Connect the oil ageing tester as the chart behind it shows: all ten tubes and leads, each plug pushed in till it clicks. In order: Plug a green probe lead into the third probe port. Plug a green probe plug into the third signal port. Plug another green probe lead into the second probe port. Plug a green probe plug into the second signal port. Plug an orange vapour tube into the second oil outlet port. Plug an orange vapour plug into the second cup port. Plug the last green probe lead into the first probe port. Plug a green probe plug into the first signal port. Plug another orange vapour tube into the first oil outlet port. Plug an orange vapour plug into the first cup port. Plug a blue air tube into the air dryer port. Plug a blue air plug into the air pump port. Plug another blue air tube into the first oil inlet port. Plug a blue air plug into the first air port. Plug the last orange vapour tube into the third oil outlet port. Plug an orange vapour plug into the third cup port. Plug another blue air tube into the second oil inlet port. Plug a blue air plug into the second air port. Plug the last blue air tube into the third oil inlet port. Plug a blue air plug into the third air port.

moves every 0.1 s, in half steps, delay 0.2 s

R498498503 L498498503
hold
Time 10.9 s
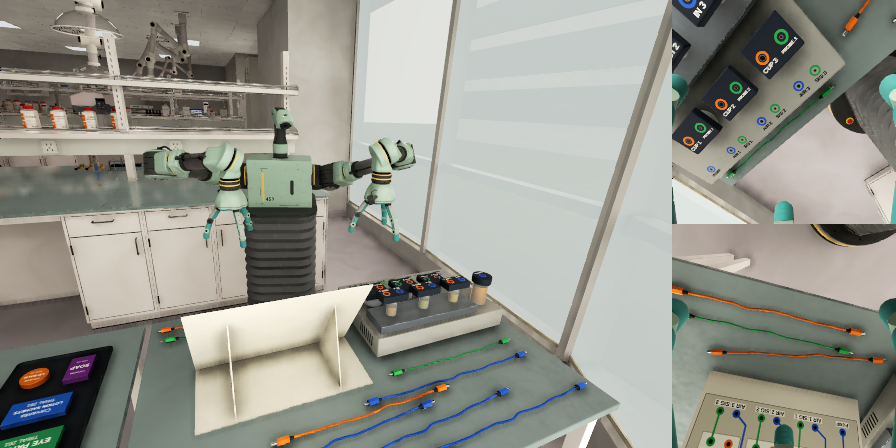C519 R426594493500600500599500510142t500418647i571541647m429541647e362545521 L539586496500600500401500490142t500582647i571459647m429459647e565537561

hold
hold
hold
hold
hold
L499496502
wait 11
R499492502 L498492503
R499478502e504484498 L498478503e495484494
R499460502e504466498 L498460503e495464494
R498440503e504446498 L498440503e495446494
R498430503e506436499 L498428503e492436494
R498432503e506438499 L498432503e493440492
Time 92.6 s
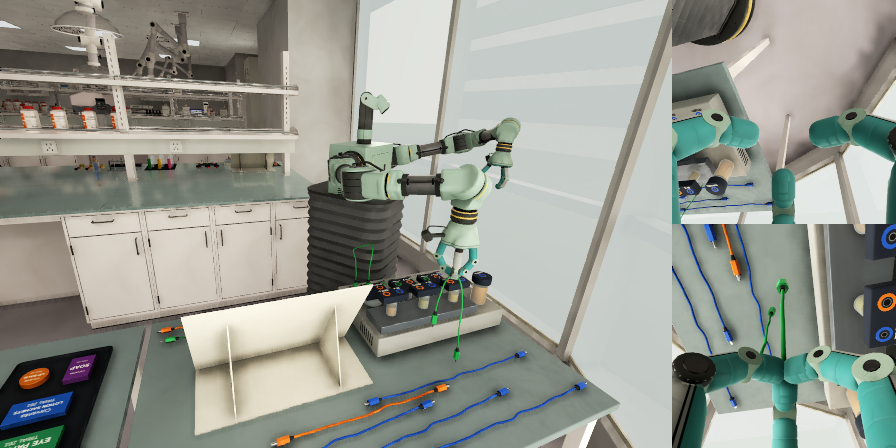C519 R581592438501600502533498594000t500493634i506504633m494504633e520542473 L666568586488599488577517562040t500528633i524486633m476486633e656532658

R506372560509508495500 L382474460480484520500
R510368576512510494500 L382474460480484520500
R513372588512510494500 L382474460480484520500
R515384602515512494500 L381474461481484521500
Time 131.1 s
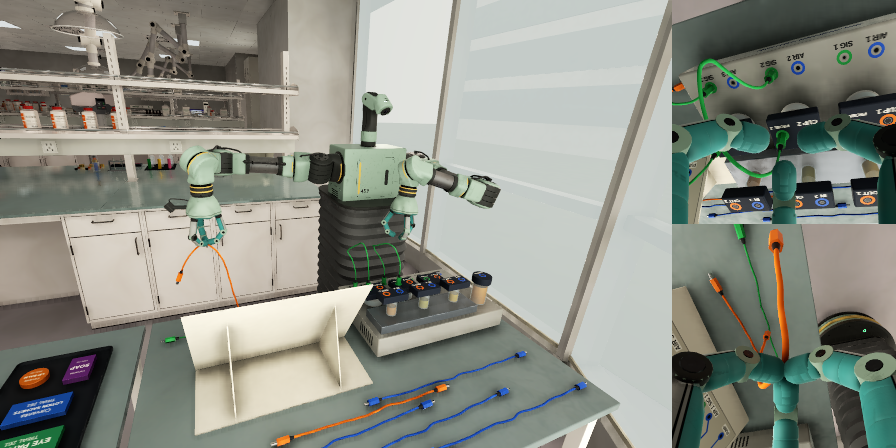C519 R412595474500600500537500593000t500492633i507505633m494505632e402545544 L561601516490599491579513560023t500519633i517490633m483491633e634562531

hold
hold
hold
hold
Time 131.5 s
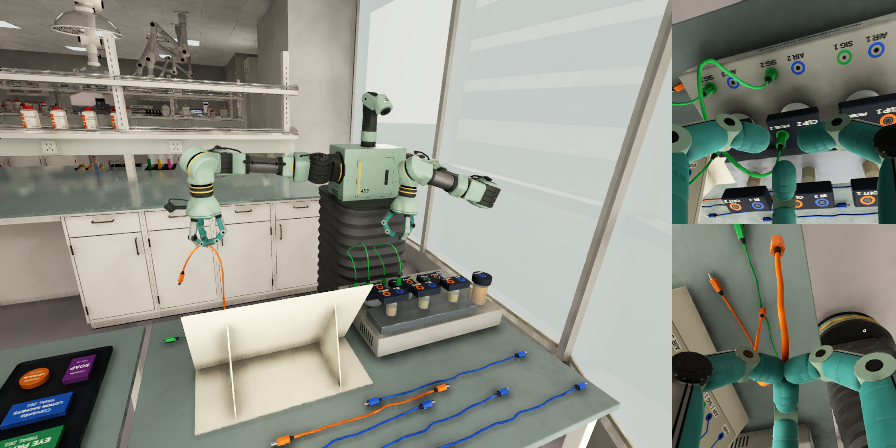C519 R412595474500600500537500593000t500492633i507505633m494505632e402545544 L561601516490599491579513560023t500519633i517490633m483491633e634562531

hold
hold
hold
hold
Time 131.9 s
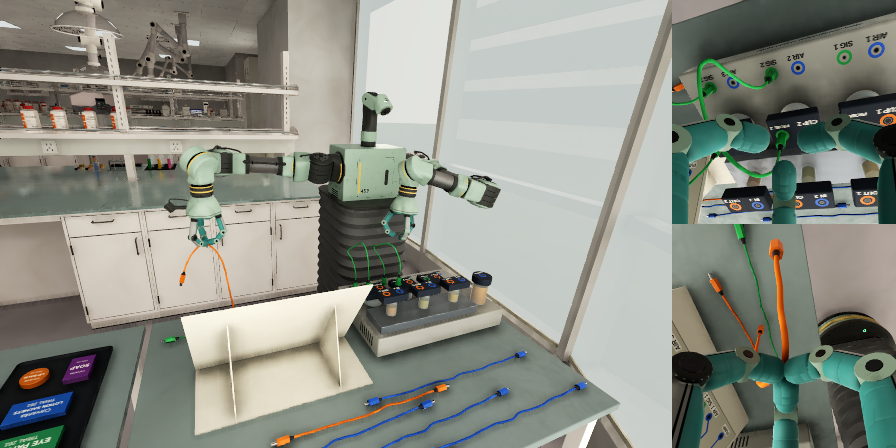C519 R412595474500600500537500593000t500492633i507505633m494505632e402545544 L561601516490599491579513560023t500519633i517490633m483491633e634562531

hold
hold
hold
hold
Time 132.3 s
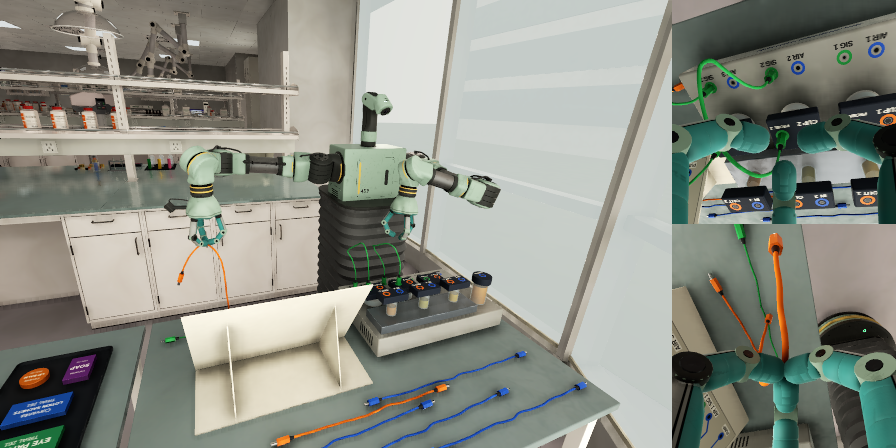C519 R412595474500600500537500593000t500492633i507505633m494505633e402545544 L561601516490599491579513560023t500519633i517490633m483491633e634562531

hold
hold
hold
hold
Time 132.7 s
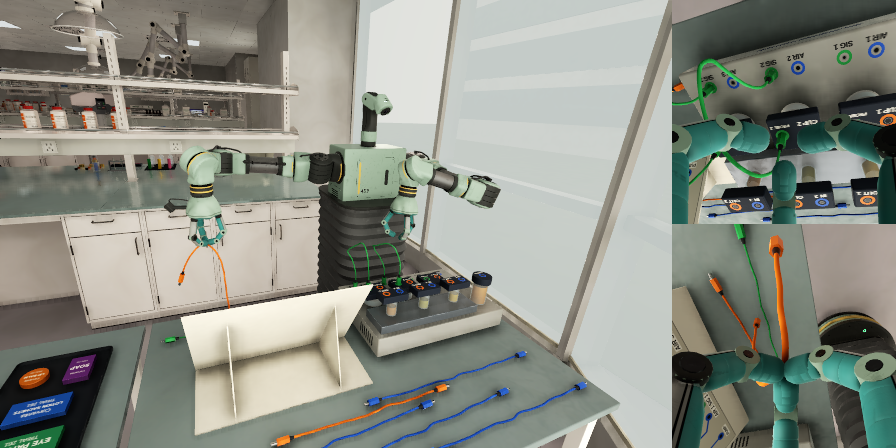C519 R412595474500600500537500593000t500492633i507505633m494505633e402545544 L561601516490599491579513560023t500519633i517490633m483491633e634562531

hold
hold
hold
hold
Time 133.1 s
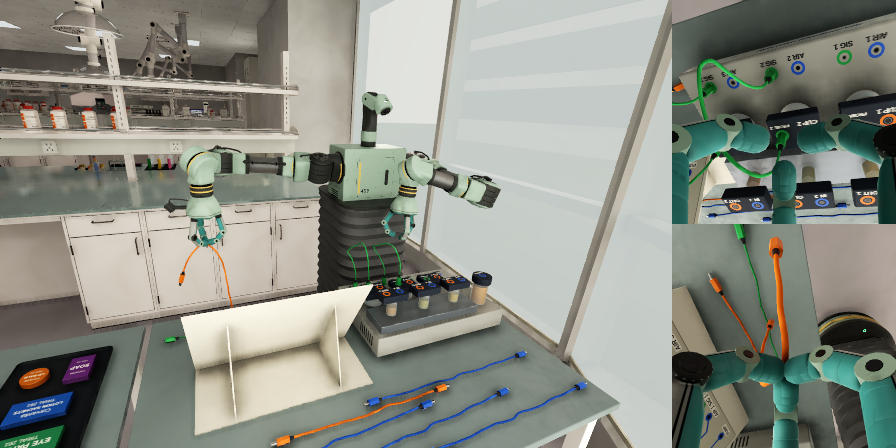C519 R412595474500600500537500593000t500492633i507505633m494505633e402545544 L561601516490599491579513560023t500519633i517490633m483491633e634562531

hold
hold
hold
hold
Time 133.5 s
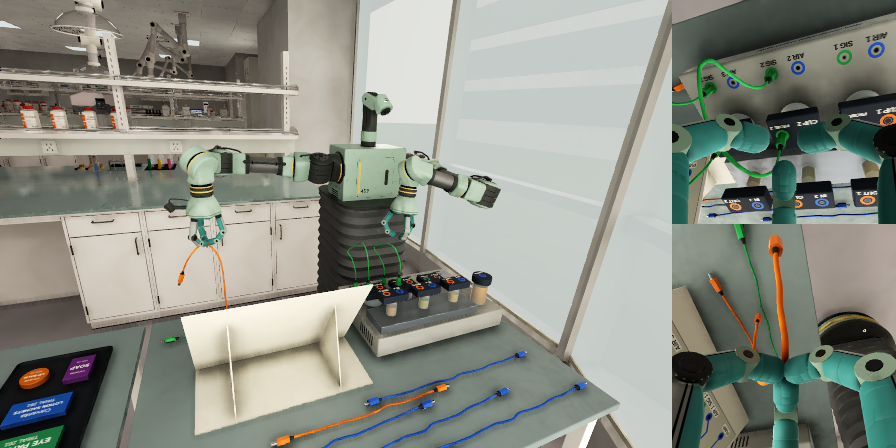C519 R412595474500600500537500593000t500492633i507505633m494505633e402545544 L561601516490599491579513560023t500519633i517490633m483491633e634562531

hold
hold
hold
hold
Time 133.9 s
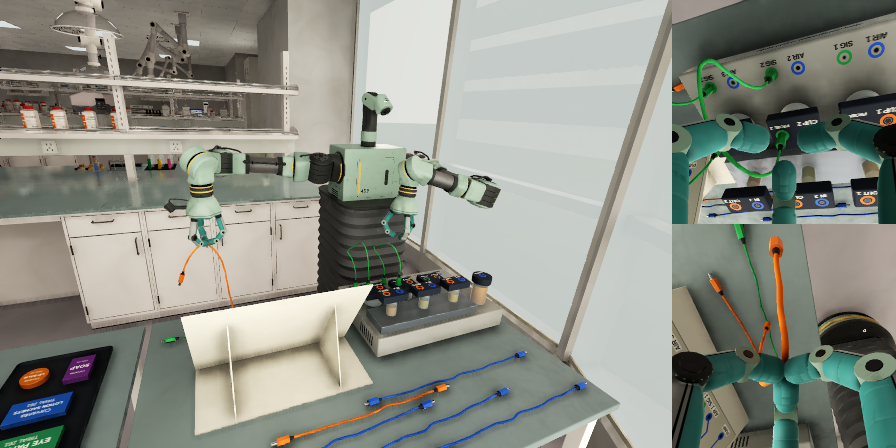C519 R412595474500600500537500593000t500492633i507505633m494505633e402545544 L561601516490599491579513560023t500519633i517490633m483491633e634562531

hold
hold
hold
hold
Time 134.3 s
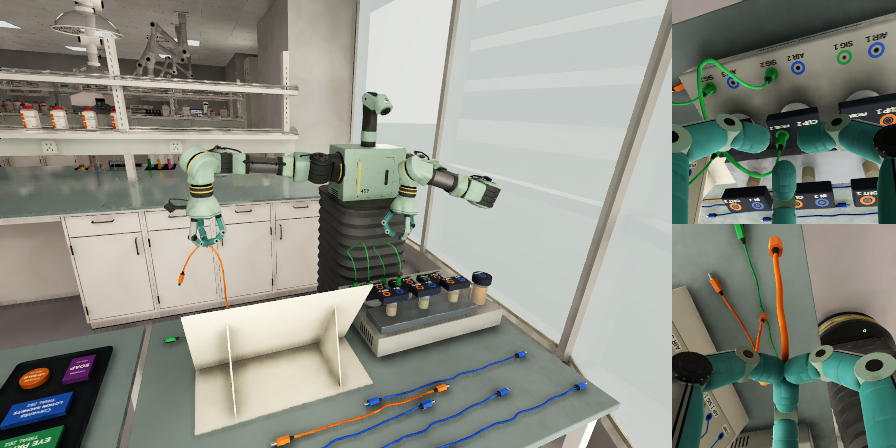C519 R412595474500600500537500593000t500492633i507505633m494505633e402545544 L561601516490599491579513560023t500519633i517490633m483491633e634562531

hold
hold
hold
hold
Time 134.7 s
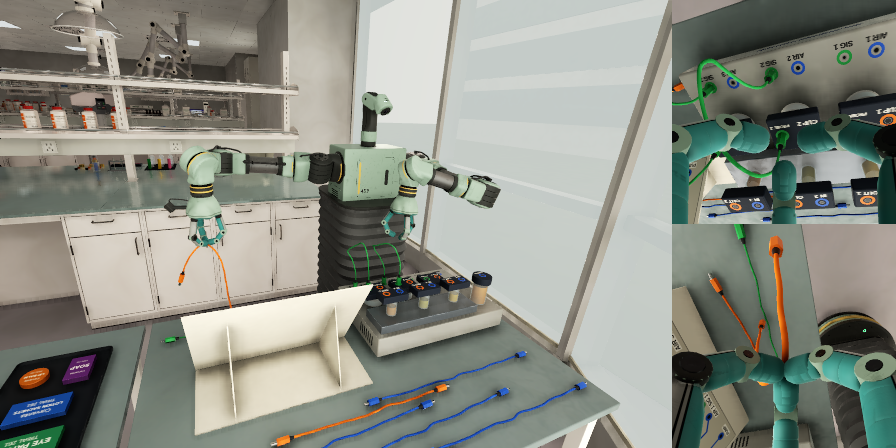C519 R412595474500600500537500593000t500492633i507505633m494505633e402545544 L561601516490599491579513560023t500519633i517490633m483491633e634562531

hold
hold
hold
hold
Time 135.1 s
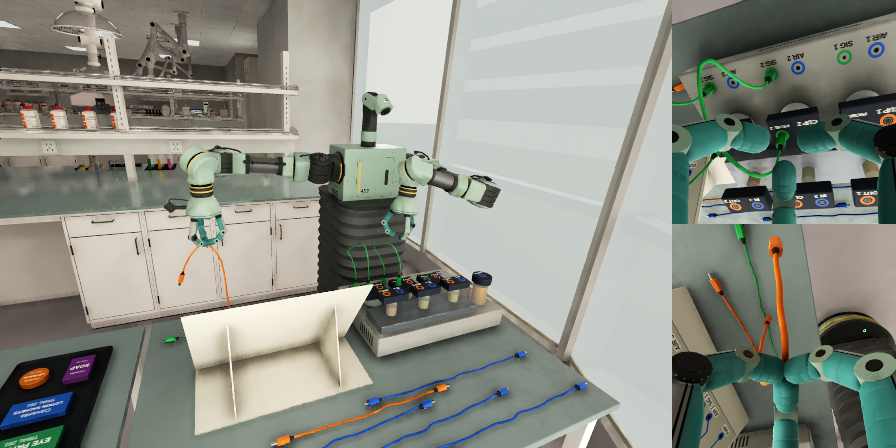C519 R412595474500600500537500593000t500492633i507505633m494505633e402545544 L561601516490599491579513560023t500519633i517490633m483491633e634562531

hold
hold
hold
hold
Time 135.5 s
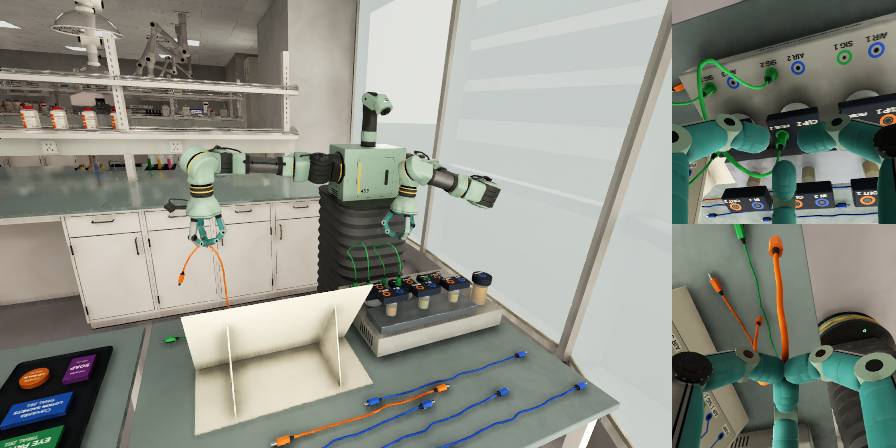C519 R412595474500600500537500593000t500492633i507505633m494505633e402545544 L561601516490599491579513560023t500519633i517490633m483491633e634562531

hold
hold
hold
hold
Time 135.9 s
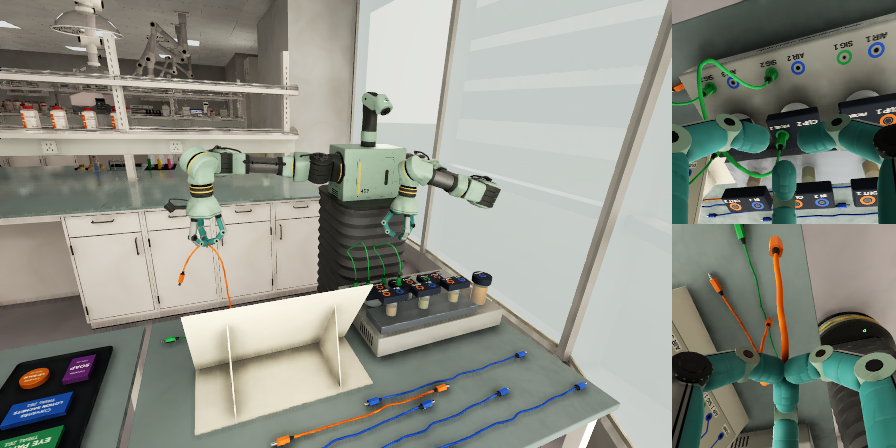C519 R412595474500600500537500593000t500492633i507505633m494505633e402545544 L561601516490599491579513560023t500519633i517490633m483491633e634562531

hold
hold
hold
hold
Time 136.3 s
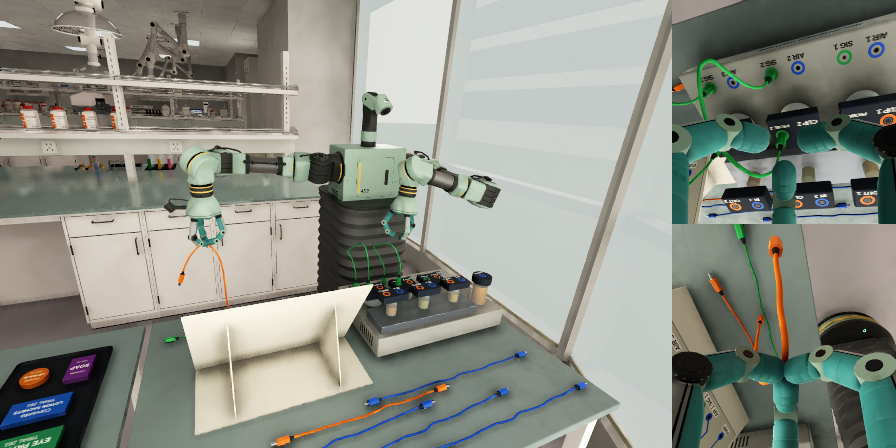C519 R412595474500600500537500593000t500492633i507505633m494505633e402545544 L561601516490599491579513560023t500519633i517490633m483491633e634562531

hold
hold
hold
hold
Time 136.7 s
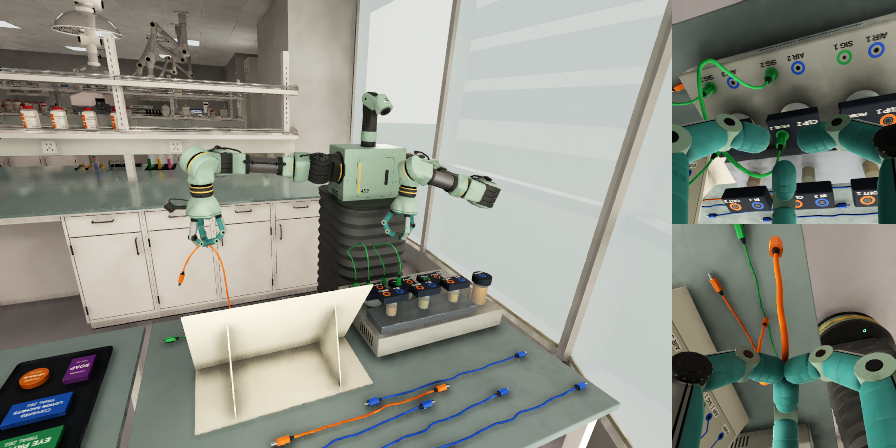C519 R412595474500600500537500593000t500492633i507505633m494505633e402545544 L561601516490599491579513560023t500519633i517490633m483491633e634562531

hold
hold
hold
hold
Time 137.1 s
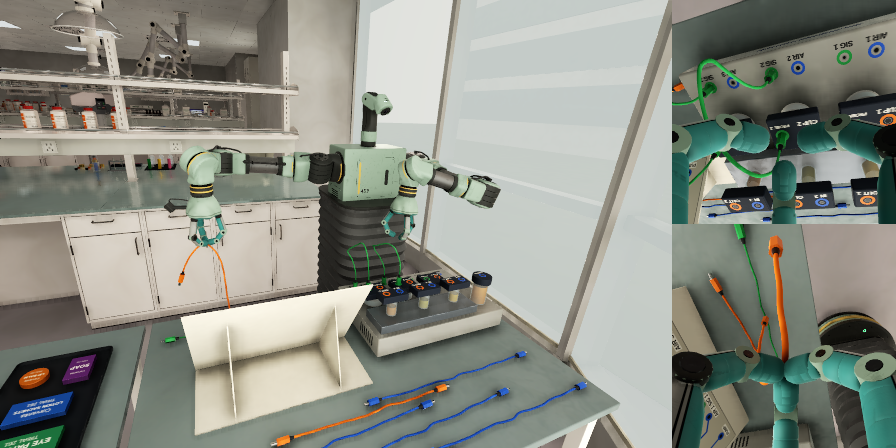C519 R412595474500600500537500593000t500492633i507505633m494505633e402545544 L561601516490599491579513560023t500519633i517490633m483491633e634562531

hold
hold
hold
hold
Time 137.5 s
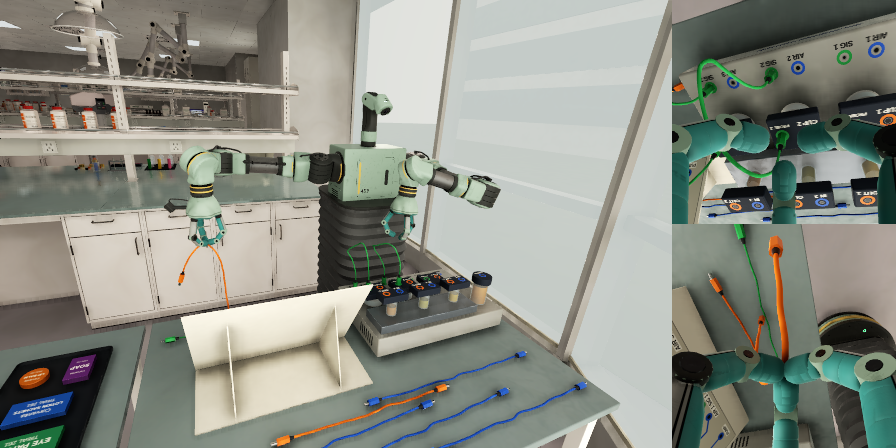C519 R412595474500600500537500593000t500492633i507505633m494505633e402545544 L561601516490599491579513560023t500519633i517490633m483491633e634562531

hold
hold
R503494502500502500500 L500482503499502502500t500505500i503498500m496498500
R509494502500504500500 L500464503t500509500i507496500m493496500
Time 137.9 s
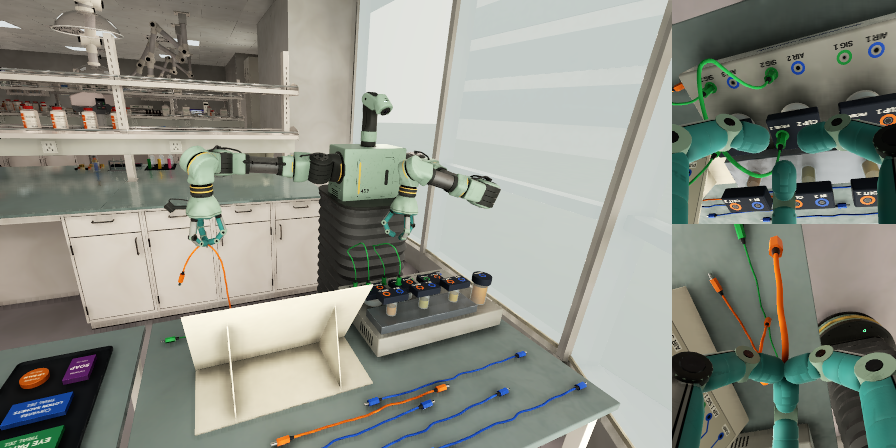C519 R412595474500600500537500593000t500492633i507505633m494505633e402545544 L561601516490599491579513560023t500519633i517490633m483491633e634562531

R517490498500508500500 L503428502498504506500m493496500
R526488495500510500500 L503400502497506508500
R536484490500514500500 L509384502494510511500
R545482487500518500500 L514388498493514515500
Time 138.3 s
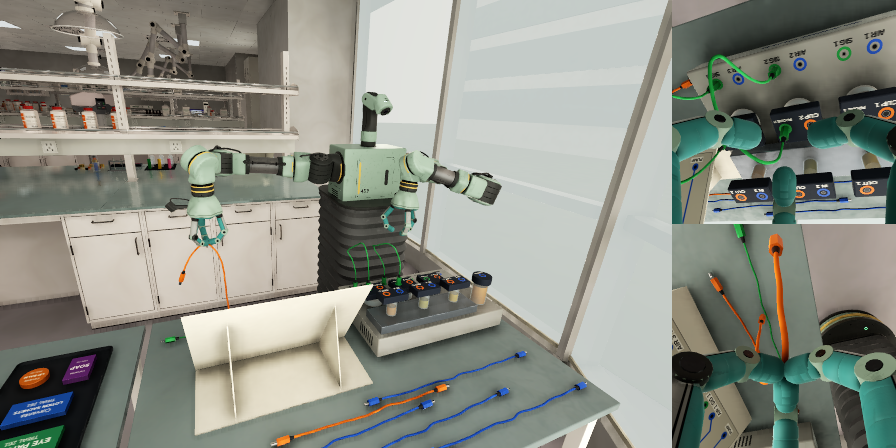C519 R415594473500600500541500591000t500492633i507505633m494505633e403546542 L562590516487599490580516557039t500528633i524486633m476487633e635557531

R557476485500524500500 L528410494490520523500
R566472483500526500500 L538436486486524527500
R575462482500530500500 L549458482484528533500
R582452482501530498500 L555472481483530535500
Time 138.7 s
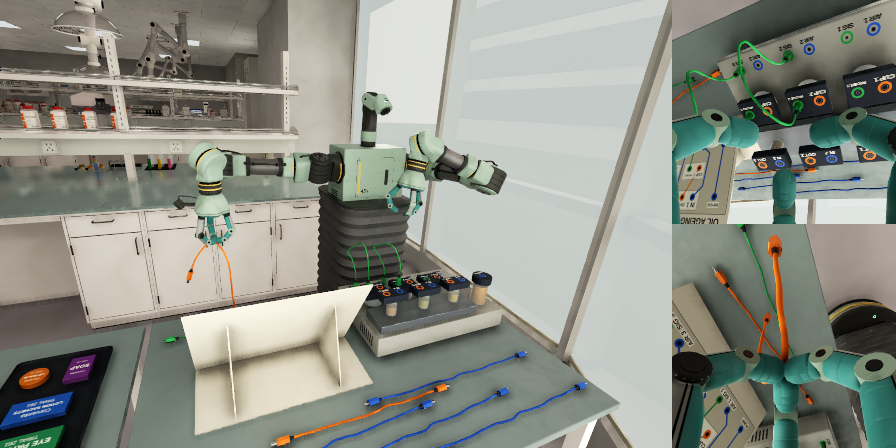C519 R423590470500600500552500585000t500492633i507505633m494505633e404547537 L565576514474596487583529547040t500528633i524486633m476486633e641550534

R585442487504530498500 L555476481483530535500
R583436493504528495500 L550480481484528531500
R573436500504524495500e532498442 L538484486487520523500e533532533
R560440504504518495500e529484456 L525488491492514517500e522530524
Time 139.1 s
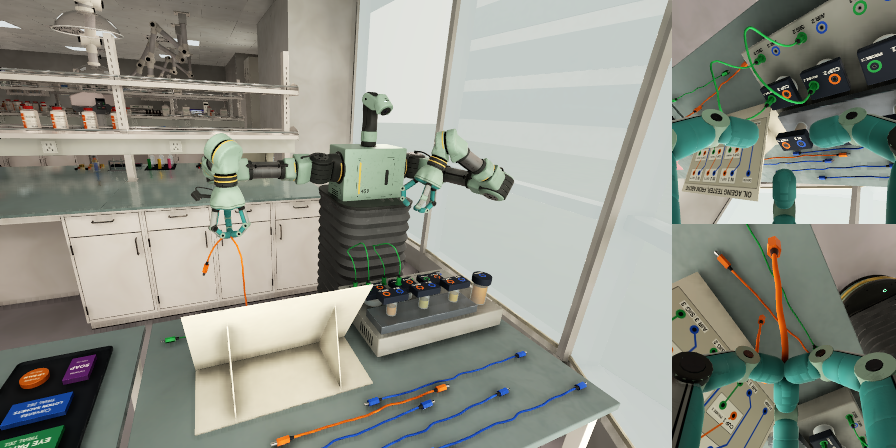C519 R435583468501600501564498577000t500492633i507505633m494505633e409551527 L572573511456589485583546532040t500528633i524486633m476486633e652559543

R551442506505514496500e524472465 L515492497494508511500
R547442508505512496500e520462470 L510494500497506508500e508512509
R543440510505512496500e515456477 Le506506505
R543440513505510494500e515450487
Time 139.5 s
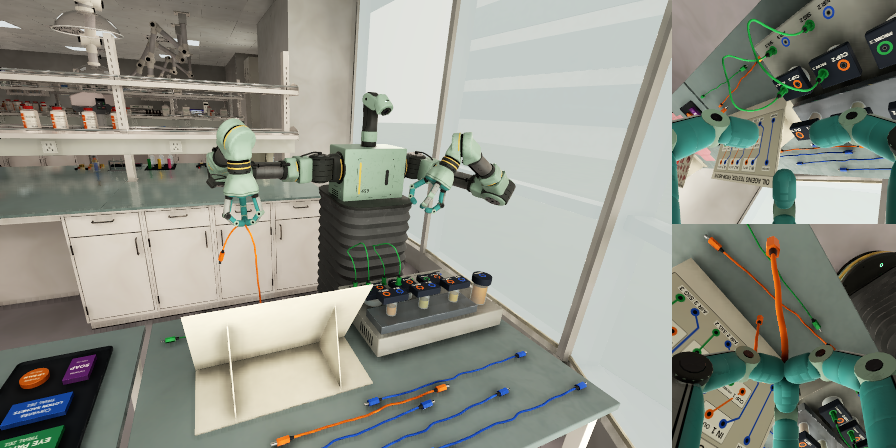C519 R445573468504600504572494570000t500492633i507505633m494505633e413547522 L575571509448584485581554524040t500528633i524486633m476486633e655562547

R543432516505510494500e517446485
R550420521506510492500e520434487
R560406526506512492500e525422487
R570396531507514490500e531416486
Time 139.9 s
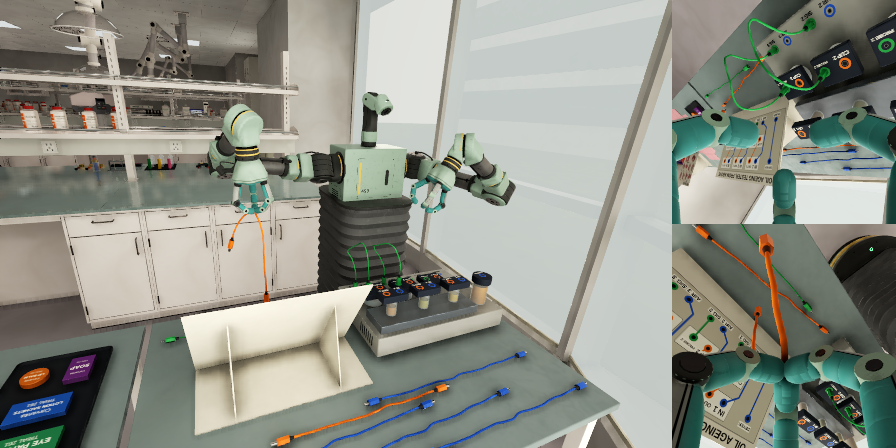C519 R452563470508599507575490565000t500492633i507505633m495505633e415539520 L576571509448584485580554524040t500528633i524486633m476486633e655563547

R577394534507514490500e535416487
R580396537509514489500i478487478e537420488
R584400539509514489500e539424489
R585406543509514489500e539432489
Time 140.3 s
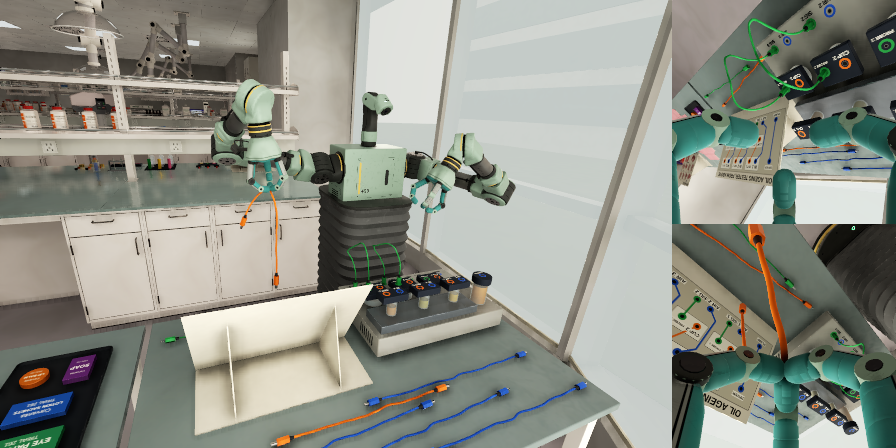C519 R465547475514599510579483559000t500492633i507505633m495505633e420526518 L576571509448584485580554524040t500528633i524486633m476486633e655563547

R589412545509514489500e539434492
R592422548507514488500e537446491 L500498503
R598430550506514489500e539456485
R601442552506514489500
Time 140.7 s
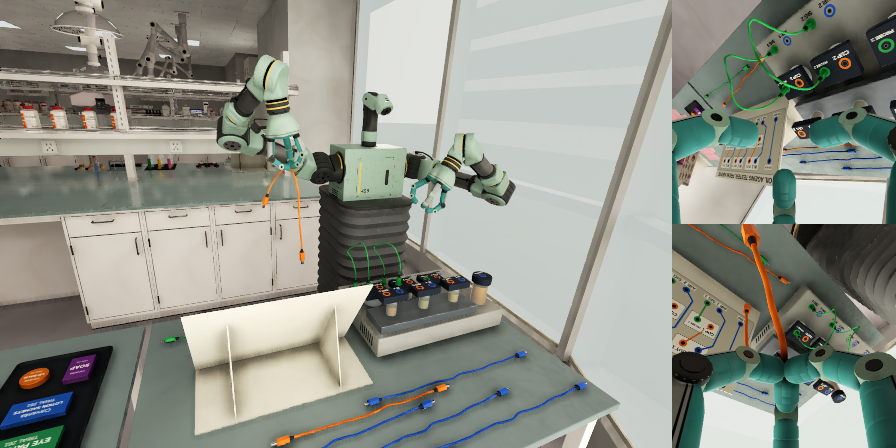C519 R479533482521597513582476551000t500492633i507505633m495505633e425515517 L576571509448584485580554524040t500528633i524486633m476486633e655563547

R604450552505514491500
R605460550505512491500
R607468552505512491500
R608478553505510491500
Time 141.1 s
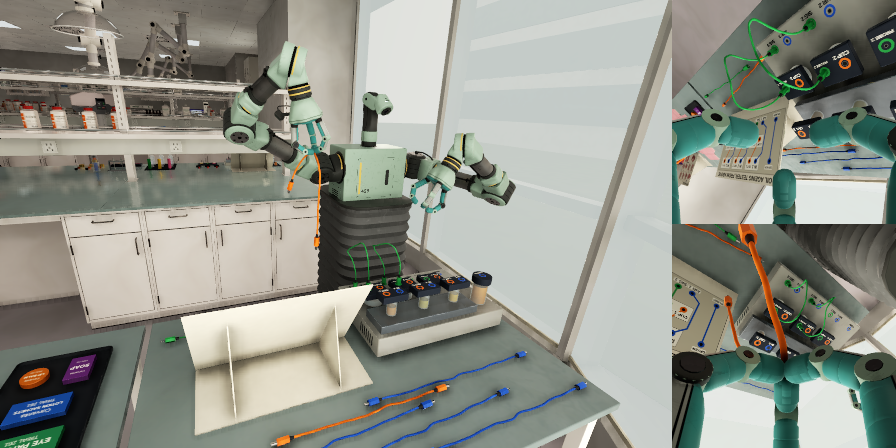C519 R493526489525596513584471545000t500492633i507505633m495505633e432511513 L576571509448584485580554524040t500528633i524486633m476486633e655563547

R610486554503510492500
R611492555503510492500
R613494554503510492500
R613496554503510492500
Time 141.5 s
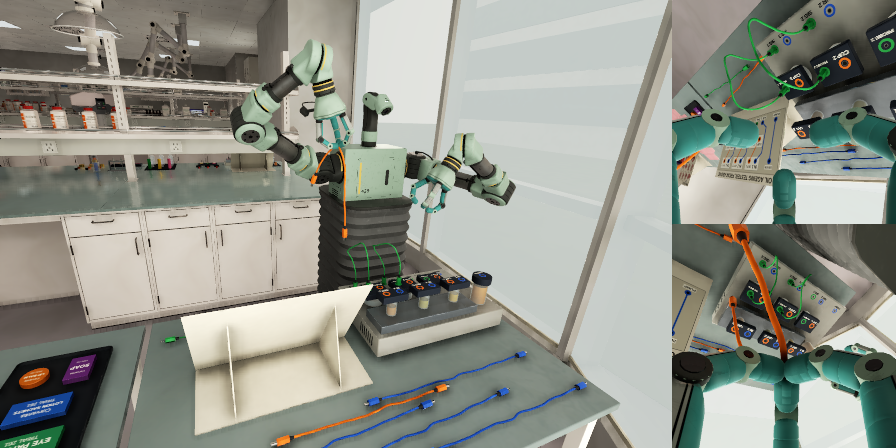C519 R511524497530595513586467540000t500492633i507505633m495505633e441511506 L576571509448584485581554524040t500528633i524486633m476486633e655563547

R611496553503508492500e575484465
R611496553502508494500
R611494553502508494500
R611496553502510494500
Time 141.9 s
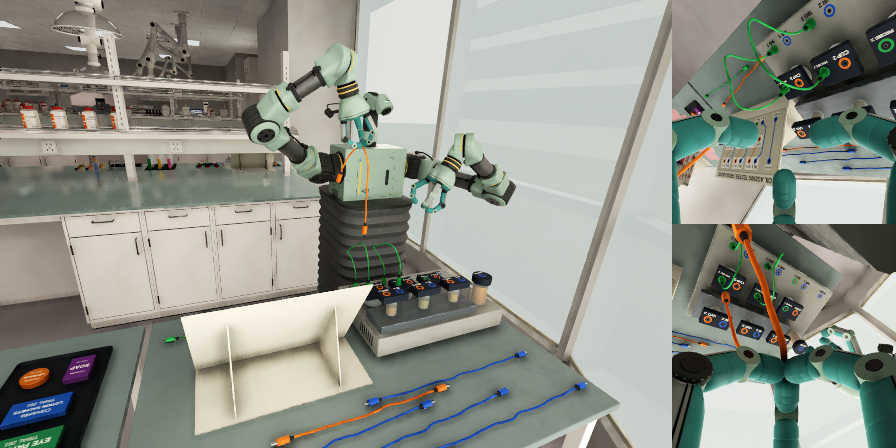C519 R531523506534593513586464535000t500492633i507504633m495505633e452508500 L576571509448584485580554524040t500528633i524486633m476486633e655563547

R609496551503510492500
R603496549505508494500
R593496546502508494500
R581496539502506494500
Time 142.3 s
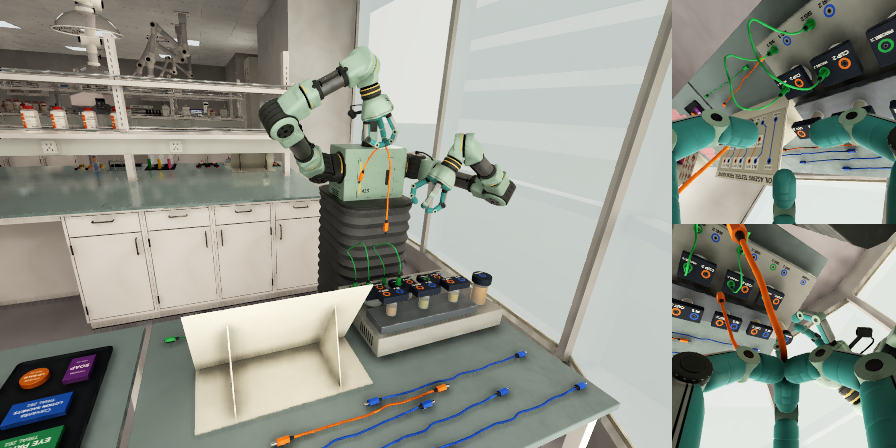C519 R547523513537592513587461530000t500492633i507504633m495505633e466505496 L576571509448584485580554524040t500528633i524486633m476486633e655563547

R569496535501506496500
R556498528501504496500
R545498524502504497500
R531498516
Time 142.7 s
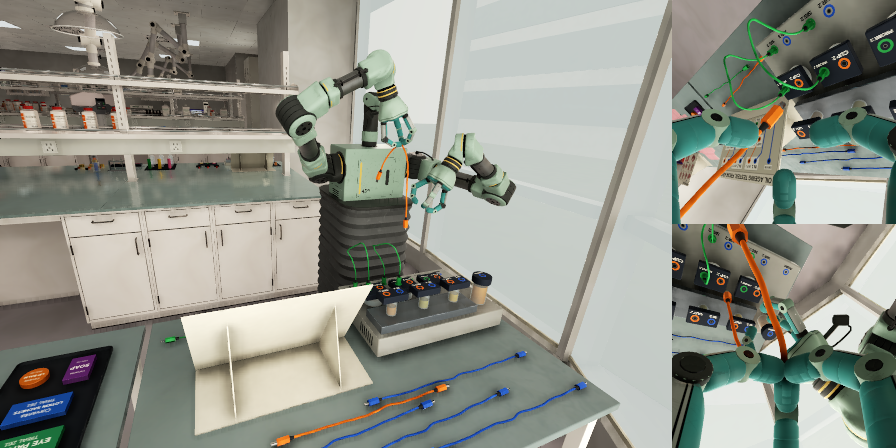C519 R559523518539591512587459527000t500492633i507504633m495505633e477503495 L576571509448584485580554524040t500528633i524486633m476486633e655563547

R520496510
R510496507
hold
R499498504498500499500
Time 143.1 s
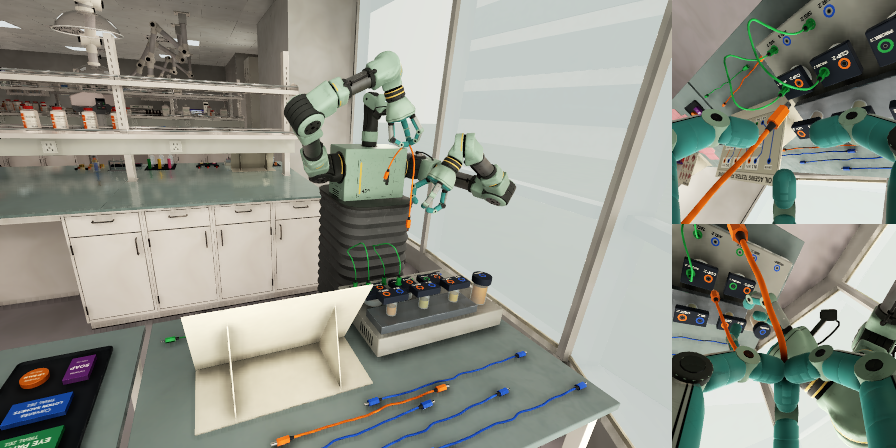C519 R563522520540591513587458526000t500492633i507504633m495505633e481502495 L576571509448584485580554524040t500528633i524486633m476486633e655563547

hold
hold
hold
hold
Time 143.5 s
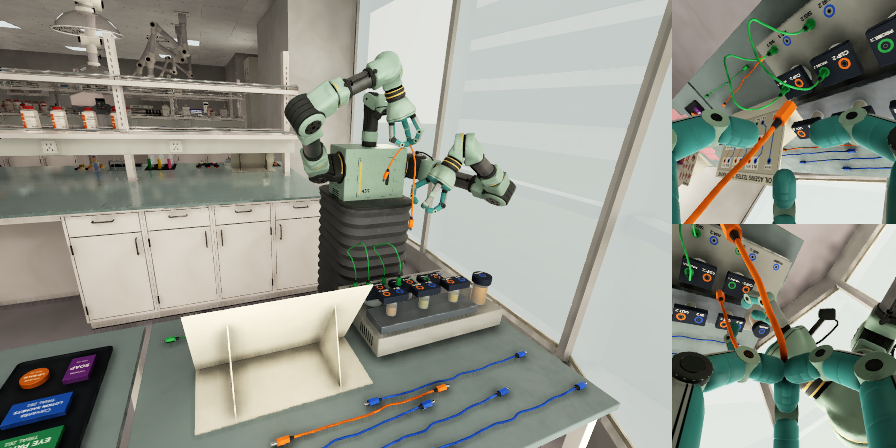C519 R563523520541591512587458526000t500492633i507504633m495505632e481502495 L576571509448584485580554524040t500528633i524486633m476486633e655563547

hold
R496498502 L496498502
hold
hold
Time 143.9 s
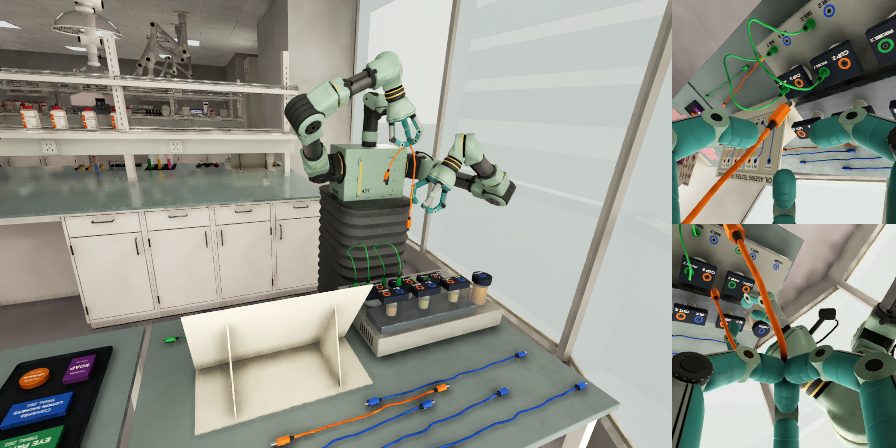C519 R563523520541591512587458526000t500492633i507504633m495505632e481502495 L576571509448584485580554524040t500528633i524486633m476486633e655563547

hold
hold
hold
hold
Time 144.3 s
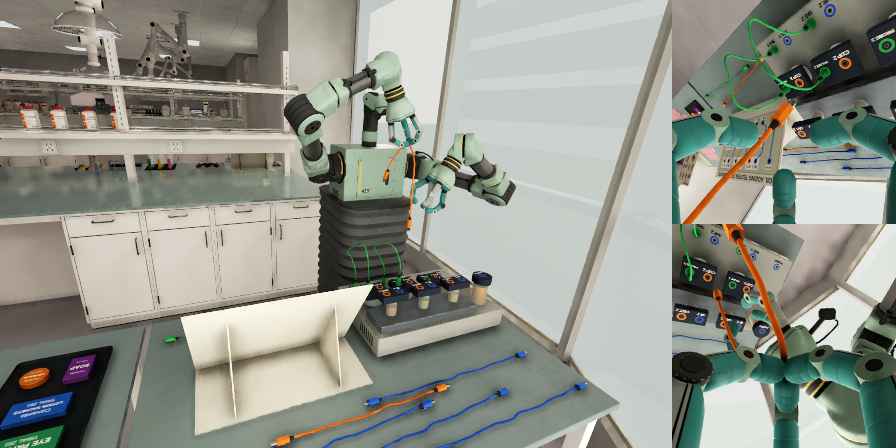C519 R563523520541591512587458526000t500492633i507504633m495505633e481502495 L575571509448584485580554524040t500528633i524486633m476486633e655563547

hold
L493506500501500498500t500499500i499501500m501500500
L484518495504500498500
L470534490
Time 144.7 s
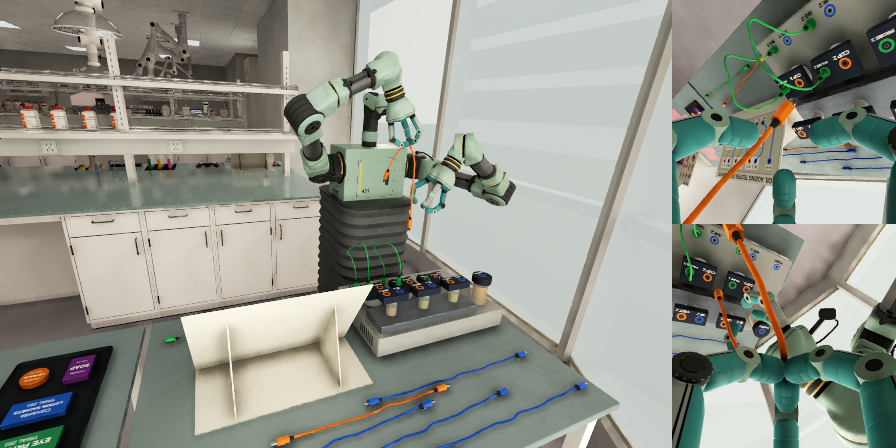C519 R563523520541591512587458526000t500492633i507504633m495505633e481502495 L575572509448584485581554524039t500528633i524486633m476486633e655563547

L459548484507500498500
L457552484
L459550488
L468538493
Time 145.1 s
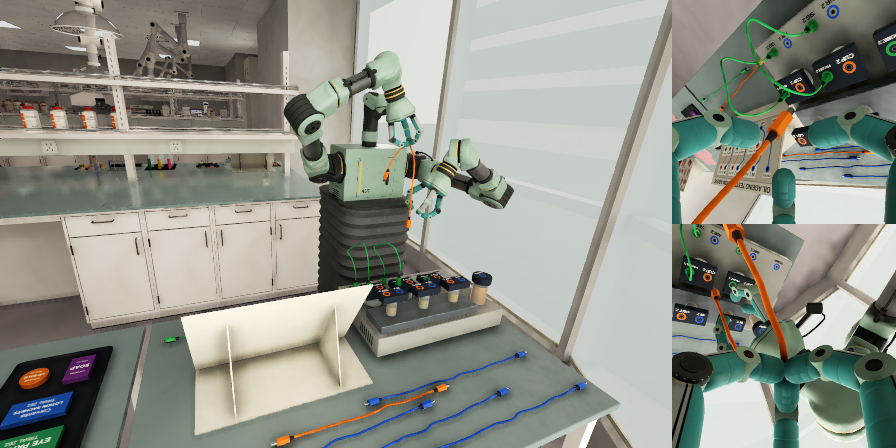C519 R563523520541591512587458526000t500492633i507504633m495505633e481502495 L570578507449585488581553526038t500527633i523487633m476486633e651566543

R499498504 L477526497
hold
hold
hold
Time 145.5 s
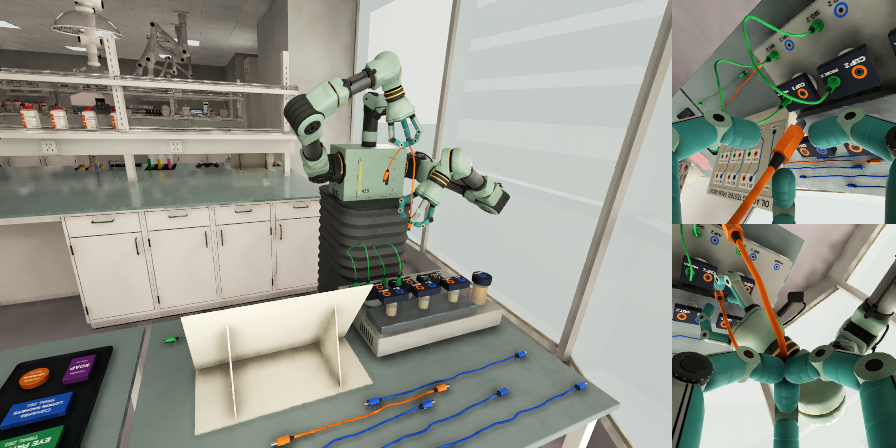C519 R563523520541591512587458526000t500492633i507504633m495505633e481502495 L566584506449585488581552526038t500527633i523487633m476486633e648570542

hold
hold
hold
hold
